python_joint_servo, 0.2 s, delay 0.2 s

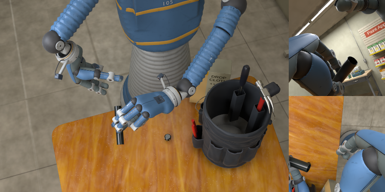R joints 142 -7 -51 90 51 -93 66, 629 -412 383, 32 81 -48, -43 -33 -84, 154, tips 26 -18 196, 42 167 199, 11 168 200, -18 65 106. L joints 102 -10 53 56 -86 32 36, 791 -413 306, 22 -81 -54, -30 47 -83, 21, tips 26 -49 198, 42 -96 200, 11 -97 199, -19 -69 90. Torso joints 345. Camera 1625 -503 1782, -53 12 -84, 28 96 -4
right.servo_j([2.470, -0.129, -0.890, 1.575, 0.885, -1.627, 1.150])
right.gripper.move(0.154)
right.move_thumb(0.026, -0.018, 0.196)
right.move_index(0.042, 0.167, 0.199)
right.move_middle(0.011, 0.168, 0.200)
right.move_ring(-0.018, 0.065, 0.106)
left.servo_j([1.778, -0.166, 0.917, 0.972, -1.504, 0.555, 0.620])
left.gripper.move(0.021)
left.move_thumb(0.026, -0.049, 0.198)
left.move_index(0.042, -0.096, 0.200)
left.move_middle(0.011, -0.097, 0.199)
left.move_ring(-0.019, -0.069, 0.090)
torso.move(0.345)

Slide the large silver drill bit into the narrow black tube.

right.gripper.move(0.133)
right.move_thumb(0.026, 0.001, 0.198)
right.move_index(0.042, 0.152, 0.200)
right.move_middle(0.011, 0.156, 0.200)
left.servo_j([1.783, -0.141, 0.943, 1.029, -1.445, 0.526, 0.556])
left.gripper.move(0.006)
left.move_thumb(0.028, -0.066, 0.193)
left.move_index(0.040, -0.087, 0.197)
left.move_middle(0.011, -0.090, 0.197)
left.move_ring(-0.019, -0.068, 0.090)
